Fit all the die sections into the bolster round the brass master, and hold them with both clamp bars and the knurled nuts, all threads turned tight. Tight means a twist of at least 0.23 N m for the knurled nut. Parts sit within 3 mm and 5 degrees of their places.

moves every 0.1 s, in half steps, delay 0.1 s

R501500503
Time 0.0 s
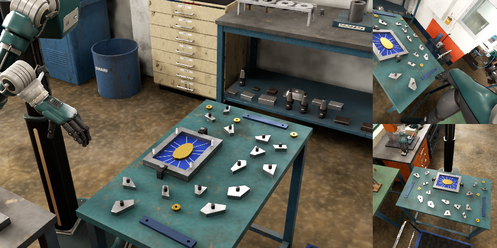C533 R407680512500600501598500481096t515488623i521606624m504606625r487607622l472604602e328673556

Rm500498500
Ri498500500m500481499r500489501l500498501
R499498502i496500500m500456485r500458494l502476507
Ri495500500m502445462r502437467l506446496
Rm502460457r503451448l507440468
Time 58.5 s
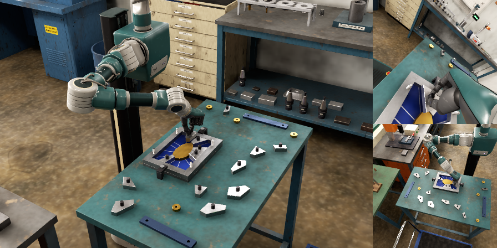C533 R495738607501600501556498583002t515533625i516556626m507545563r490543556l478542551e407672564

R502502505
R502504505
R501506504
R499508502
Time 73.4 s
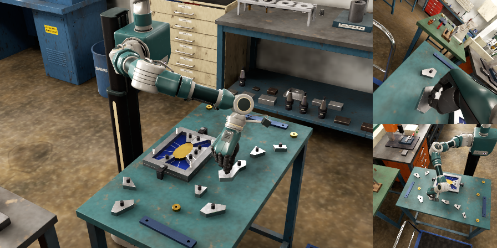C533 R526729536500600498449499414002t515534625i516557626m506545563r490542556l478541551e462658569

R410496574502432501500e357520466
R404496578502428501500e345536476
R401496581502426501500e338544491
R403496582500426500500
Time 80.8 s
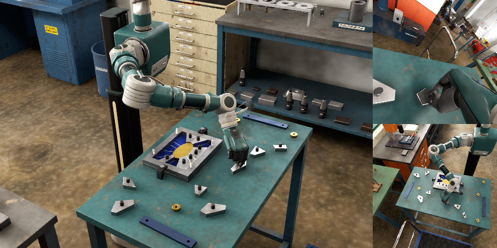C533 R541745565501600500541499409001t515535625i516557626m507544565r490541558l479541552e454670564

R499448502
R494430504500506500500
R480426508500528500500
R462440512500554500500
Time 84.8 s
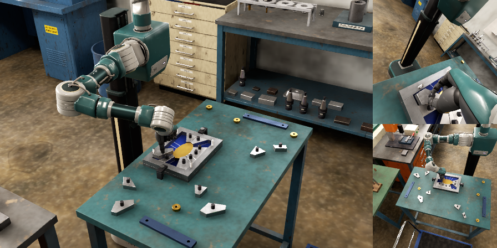C533 R470738577499600501500499600001t515535625i516558626m507544563r490542556l478542551e396677567

R495504502
R494502500
R495502502
R497504501
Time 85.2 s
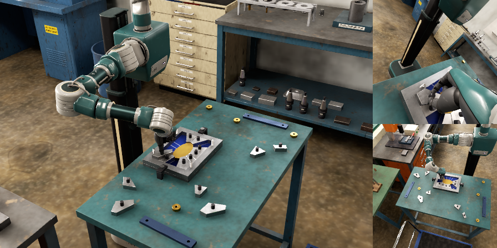C533 R469739577499600501500499600001t515535625i516558626m507544563r490542556l478542551e395677568

R499508502
R501510503
R501510503
R501510503
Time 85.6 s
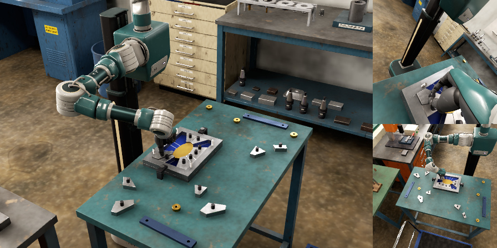C533 R469741577499600501500499600001t515535625i516558626m507544563r490542556l478542551e396677568

R499506502
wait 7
R497498501
R497498501497500501500
Rt503512496i502487496m500501499r499501499
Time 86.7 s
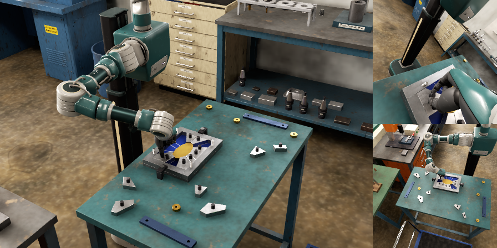C533 R469742577499600501500499600001t515536625i516558626m507544563r490542556l478542551e396677567

Re500506500
hold
R498498499
hold
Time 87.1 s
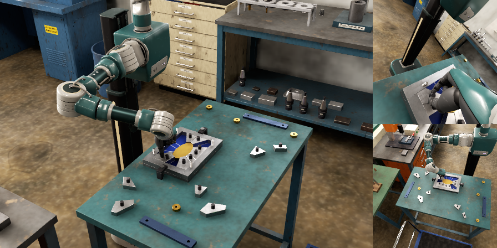C533 R469742577498600500500500600001t515536625i516559626m507545563r490543556l478542551e396678567

hold
hold
R499496502e503496499
Re503496499
Re503500499
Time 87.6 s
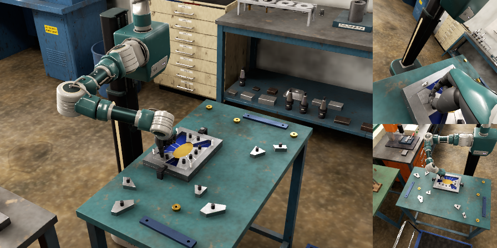C533 R469742577498600500500500600001t515536624i516559626m507545563r490543556l478542551e396677567

Re500502500
Re500502500
Re502504501
R500496500498498499500e503502499
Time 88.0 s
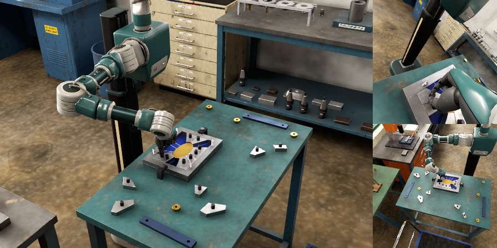C533 R469742577498600500500500600001t516536624i516559626m507545563r490543556l478542551e396677567

Re503500499
Re503500499
Rt502510497e502500501
Re502500501
Re503500499
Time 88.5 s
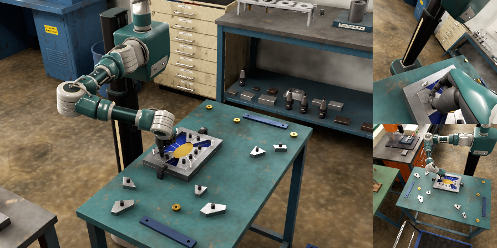C533 R469742577499600500499500600001t516537624i516559626m507545563r490543556l478542551e396677567

Re503502499
R501498503e503502499
Re503504499
Rt501507498i501490497e493614514
Rt500502499i500498499e492616516
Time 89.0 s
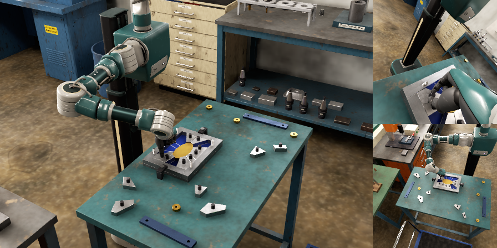C533 R469742577499600500499500600001t516536625i516559626m507545563r490543556l478542551e396678567

R499494502t500499500i500501500e492614516
R499484502t500499500i500501500e500500500
R497468501500498500500t500498500i500502500e497498501
R489454500500492500500t500497500i500502500e492498504
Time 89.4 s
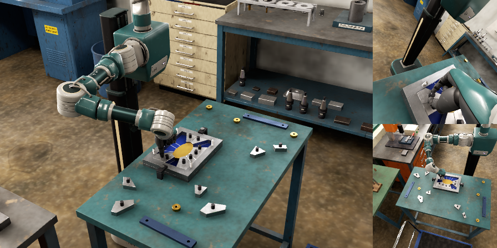C533 R469741576499600499499501600003t516535625i516561627m507545563r490543556l478542551e396677567

R476452496500480500500t500493500i500506499m500500502r500499502l500499502e490498505
R454464486500458500500t499492500i499506499m500497504r501497503l500499504e489550507
R444480478500442500500m500499505r500498506l500499503e495500502
R444490472500434500500t500497500m499499508r500499504l501499505e503494499
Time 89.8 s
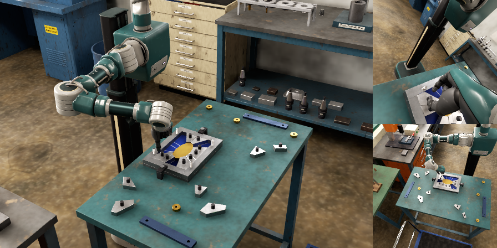C533 R466733575499600499489501599011t515529625i515566626m507544565r490541558l478541553e394677568

R448492468500430500500i500499500e508494496
R456494469502434501500i500499500m500500505r500500502l501499503e508494496
R466496475501448503500r500500502l500500502e507496498
R470498470499444502500m500501502r500500502e508492494
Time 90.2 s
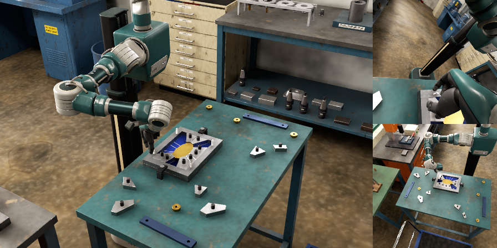C533 R457731569500600498452501588014t515526625i515568626m506543572r490540562l479539558e395677568

R465498460497428501500r500500502l500500501
R466498452497418501500r500500502
R468498448499414502500
R468498446499414502500
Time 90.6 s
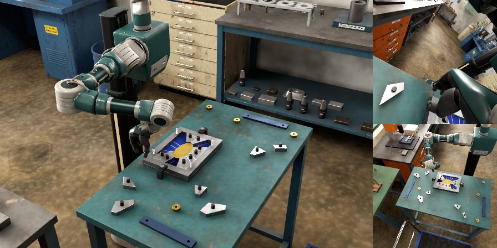C533 R450731559499600498413501550015t515526625i515568626m506544574r490540565l478539559e397670567

R468498448498416499500
R470498449498418499500
R473500450497420501500e459522519
R482514455497432501500e464530519
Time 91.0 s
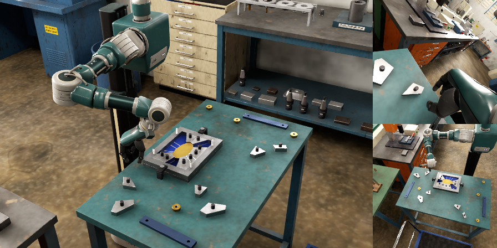C533 R445731549500600498400500500015t515526625i515568626m506544574r490540566l478539559e393667569

R486528463497446501500e469528516
R493534478498466499500e482512508
R497534490498484499500e503460497
R500522500e524420487
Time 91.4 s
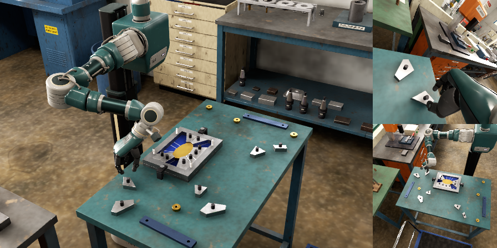C533 R442736542500600498408499462015t515526625i515568626m506544574r490540566l478539559e387672572

R501518503498498499500e519438488
Re538420484
Re591352512
Re591362513
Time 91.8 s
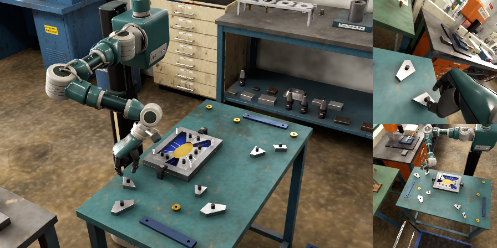C533 R442736541500600498408499460015t515526625i515568626m506544574r490540566l478539559e389662571

Re589384513
Re586390514
R512522508e581396516
Re576402519
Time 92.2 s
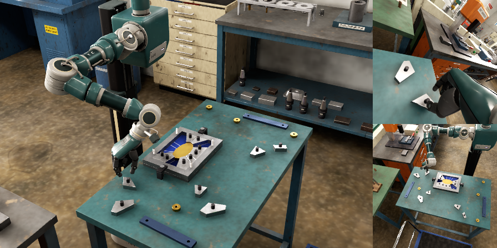C533 R441738541500600498408499461015t515526625i515568626m506544574r490540566l478539559e391657570

Re570406523
Re563408527
Re560408528
hold
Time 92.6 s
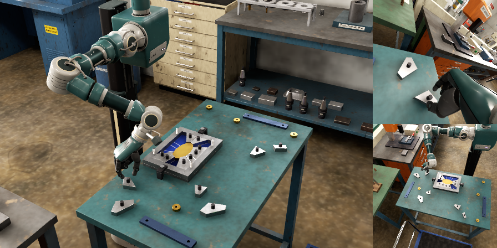C533 R442740542501600499408500460015t515526625i515568626m506544574r490540566l478539559e393656569

hold
R496498505
R491500507503498499500
R491504507
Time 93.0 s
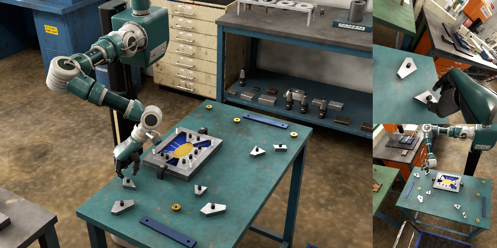C533 R442740542501600499408500460015t515526625i515568626m506544574r490540566l478539559e393655569

R496506505
hold
R501502503
hold
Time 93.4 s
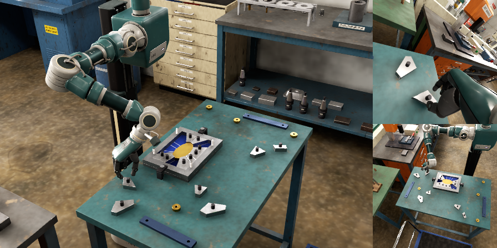C533 R441741543501600500409501460015t515526625i515568626m506544574r490540566l478539559e393654569

hold
R499508502t500503500i500496500
R499518502t500506500i501494500
R497522503i501494500
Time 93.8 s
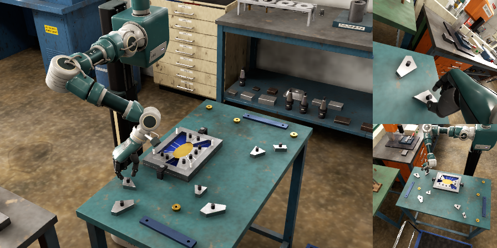C533 R441743543501600500409501460011t515529625i515565626m506544574r490540566l478539559e393656569

R497518501t500505500i501494500
R499512502t500505500i500494500
Rt500505500i500494500
R499502504t499500500i500494500
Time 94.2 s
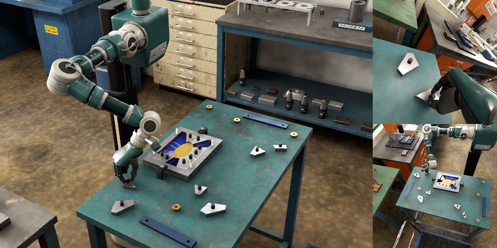C533 R441746543501600500409501460003t515533625i516558626m506544574r490540566l478539559e393658569

R499500504t500504498i501495498
Rt500509497i501492497m500500497r500501498l501500498
Rr500500497
Rt500510498m500500497r500500497l501500497
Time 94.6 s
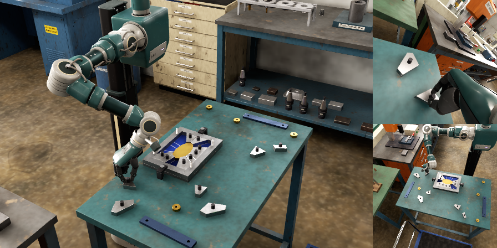C533 R441746543501600500409501460002t515533624i516557626m506544573r490541565l479539558e393658569

Rm500500497r500500497
Rm500500497r500500497l500500498
Ri501492497m500500497r500500497l500500498
Rt501510497i502490497m500500497r500500497l500501498
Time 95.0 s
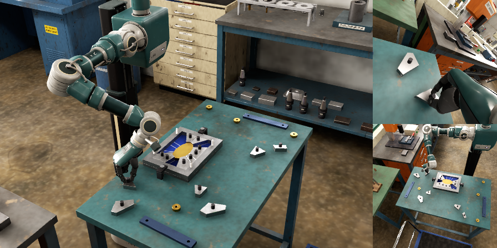C533 R441746543501600500409501460002t515534625i516557626m506544568r490540560l479539555e393658569

Rt501512496i502489496m500500497l501501498
R499498502m500500497r500501498l501501498
R499488502i502488496m500500497r500501498l500501498
R499472502m500500497
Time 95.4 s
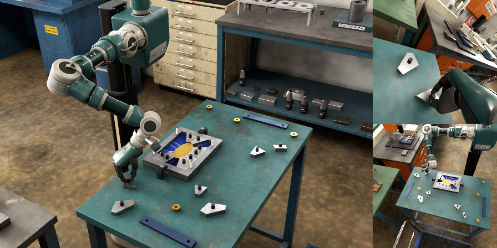C533 R441746543501600500409501460001t515534625i516557626m506544565r490541558l479541553e393658569

R501450504
R504434508500504500500m500501499r499501499l500501499
R515428522500522500500
R523434536500540500500
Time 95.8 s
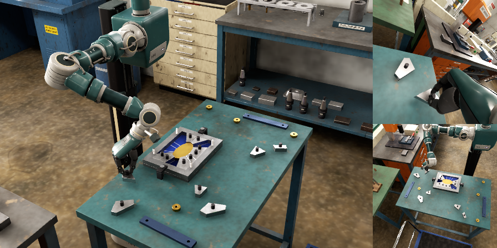C533 R441736543501600500408501462002t515535625i517557626m506545563r490542557l478542551e392652570

R522458533500536500500r500501499
R514482520500524500500
R508496513502514501500
R506498513500512500500
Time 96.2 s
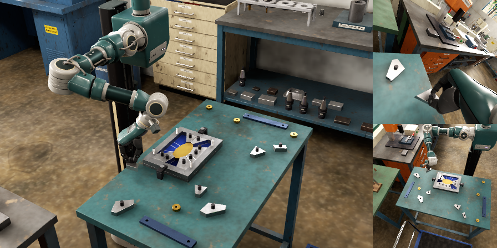C533 R445729549501600500401501483002t515535624i517557626m506545563r490542556l478542551e393657569

R506496513500512500500
R506498513500512500500
R506498513500512500500
R507498511500512500500
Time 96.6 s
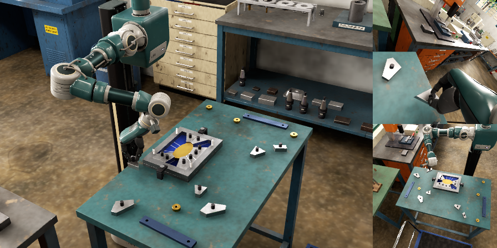C533 R446729551501600500400501491002t515535624i517557626m506545563r490543556l478542551e394661568

R507496511500512500500
R506498513500512500500
R505498515501512498500
R504498512500512500500
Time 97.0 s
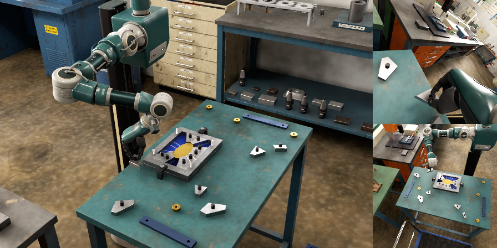C533 R448729553501600500400501500002t515535625i517557626m506545563r490543556l478542551e395664568

R504496512500512500500
R506496513500512500500
R512498519502520501500
R520498528502532501500
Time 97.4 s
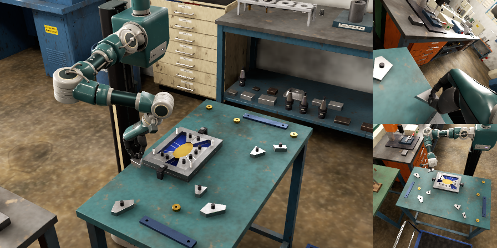C533 R449729555502600500400502509002t515535624i517557626m506545563r490543556l478542551e396664568

R525498537500542500500e520506490
R528500540500546500500e519510490
R536496549500558500500
R544496560500572500500e518500492
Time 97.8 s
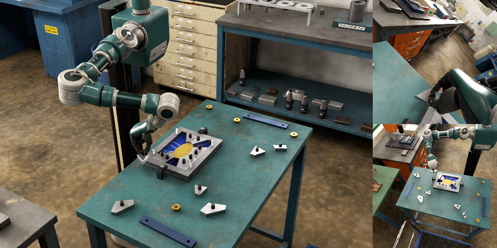C533 R455729561501600500407501538002t515535624i517557626m506545563r490543556l478542551e400666566

R549498571500582500500t502511497r500501500e513494494
R552496569500584500500
R550498569503582499500
R548498568503580499500
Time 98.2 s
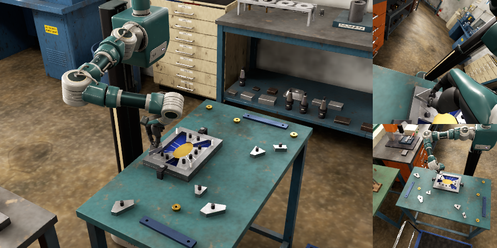C533 R466729577500600500448500586002t516534625i517557626m506545563r490543556l478542551e403666565

R540506559501570498500
R534518546501558498500
R520530528501536498500
R508534513499516497500
